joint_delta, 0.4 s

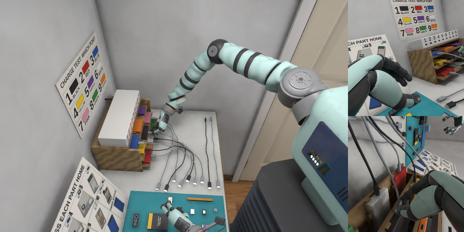R joints 69 78 -129 75 -112 -47 167, 475 -483 94, 70 -14 -70, 18 98 -1, 2, tips 12 29 105, 13 49 106, 6 37 55. L joints 44 28 -66 91 12 -13 80, 450 -99 142, 3 -72 -69, -78 42 -47, 26, tips 13 -20 104, 18 -58 105, 4 -58 105. Torso joints 326. Base. Camera 509 192 875, -14 -69 -71, -98 19 0

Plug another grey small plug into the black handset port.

R501501499502500500500502t500499500i500501500m500500501 L500500500501501499500501t500500500i500500500m500500500 B500500500
